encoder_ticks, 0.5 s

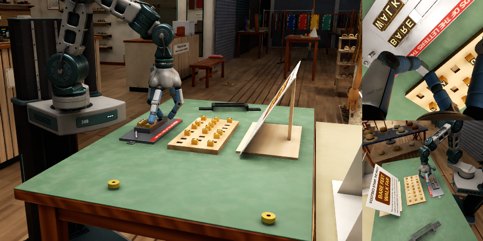R joints 30 -69 8 119 -2 52 16, 451 128 79, 0 3 -100, 91 42 1, 15, tips 0 -17 157, 118 0 143, 0 17 157, -118 0 143. Torso joints 578. Base. Camera 1358 -717 400, -68 69 -27, 71 70 0
2390,1266,2136,3405,2021,2640,2226,15,0,-17,157,118,0,143,0,17,157,-118,0,143,578,0,0,2048

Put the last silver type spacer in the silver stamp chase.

2365,1113,1981,3585,2020,2615,2398,12,0,-16,157,120,0,143,0,15,156,-116,0,145,577,0,0,2048
